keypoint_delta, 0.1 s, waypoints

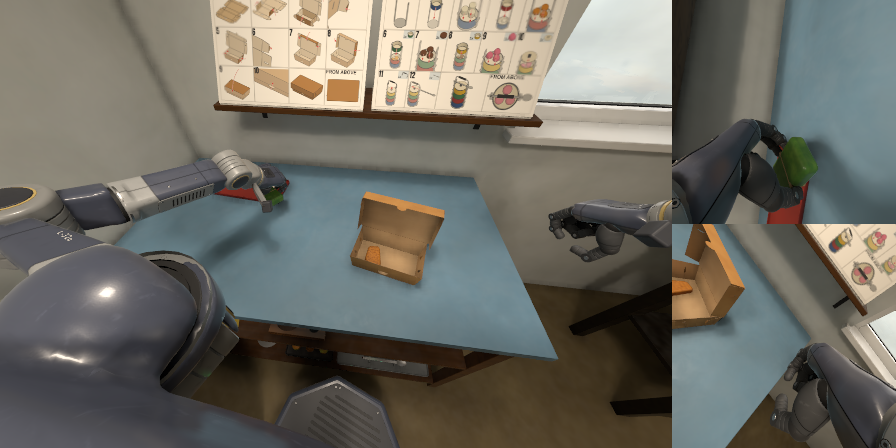R 459 363 268, 8 100 2, -18 0 98, 10, tips 17 29 106, 18 65 108, 6 43 74, -10 40 66, -21 39 59. L -217 480 569, -35 86 36, -72 0 -70, 51, tips 16 -12 125, 24 -78 125, 6 -78 126, -10 -43 56, -22 -42 51. Base. Head 27 48. Camera 576, 0 74 67, 100 0 0

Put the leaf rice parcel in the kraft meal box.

R500501500500499504502499495t501501500i500499500m500500500r500500500l500500500 L526498453518500525508500494t500489499i499506499m500506499r500501500l501501501 B500501499 E499500
